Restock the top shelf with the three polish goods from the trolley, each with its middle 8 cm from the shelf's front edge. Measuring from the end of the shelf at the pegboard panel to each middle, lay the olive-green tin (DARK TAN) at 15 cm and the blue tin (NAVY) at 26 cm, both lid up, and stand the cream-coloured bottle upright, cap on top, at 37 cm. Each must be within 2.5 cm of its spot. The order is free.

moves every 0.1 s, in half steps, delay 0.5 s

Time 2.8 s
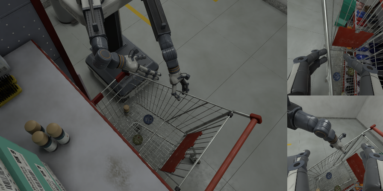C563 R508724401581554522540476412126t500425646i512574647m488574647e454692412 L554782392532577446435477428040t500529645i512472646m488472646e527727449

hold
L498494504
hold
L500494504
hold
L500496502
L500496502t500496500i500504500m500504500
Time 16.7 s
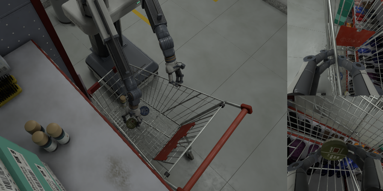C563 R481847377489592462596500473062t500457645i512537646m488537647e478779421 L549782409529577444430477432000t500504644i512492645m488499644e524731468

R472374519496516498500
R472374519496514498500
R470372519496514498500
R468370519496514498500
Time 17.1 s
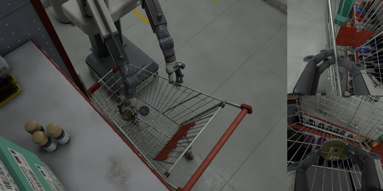C563 R475821381488591459593496463062t500457645i512537646m488537647e473757428 L549782409529577444430477432000t500504644i512492645m488499644e524731468

R468370517496516498500
R468370517496516498500 Lt500478486i500519490
R468372517496514498500
R466374517498514500500
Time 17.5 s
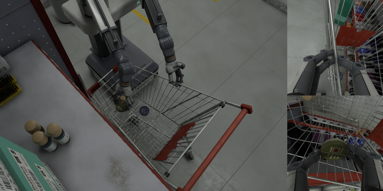C563 R469795384486590458588492453062t500457645i512537646m488537647e468735433 L549782409529577444430477432000t500504644i512492645m488499644e524731468

R466374517498514500500
R464372515498516500500
R462372515498516500500
R462376513498516500500
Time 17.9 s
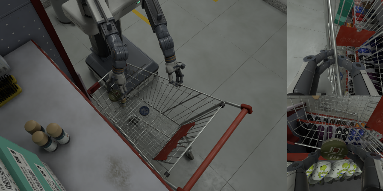C563 R462768388483589457582489444062t500457645i512537646m488537647e463715438 L549782409529577444430477432000t500504644i512492645m488499644e524731468

R460376513498516500500
R456376511500518500500
R450376507500518500500
R444378505500518502500
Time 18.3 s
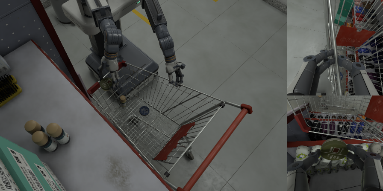C563 R455742391480588458576487436062t500457645i512537646m488537647e459694440 L549782409529577444430477432000t500504644i512492645m488499644e524731468

R438384501502520502500
R428392495504522500500
R416404484504524500500
R402416476506524502500
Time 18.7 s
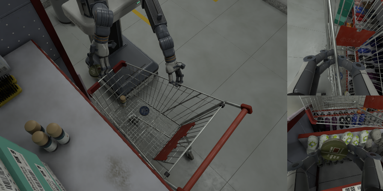C563 R447717394476588460568486428062t500457645i512537646m488537647e455674440 L549782409529577444430477432000t500504644i512492645m488499644e524731468

R395436468508526502500
R395458462508526502500
R403480460508522502500
R413496462508518502500
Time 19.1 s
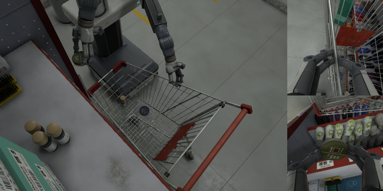C563 R433693393471589465557487419062t500457645i512537646m488537647e447653435 L549782409529577444430477432000t500504644i512492645m488499644e524731468

R427510469506516500500
R442520475504512500500
R460526481502506502500
R476524488500504502500
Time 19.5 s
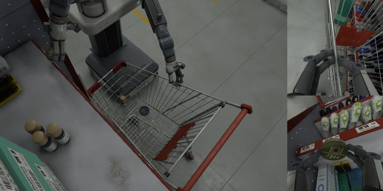C563 R412680387465590476541492409062t500457645i512537646m488537647e433640422 L549782409529577444430477432000t500504644i512492645m488499644e524731468

R488518496
R496506502
hold
hold
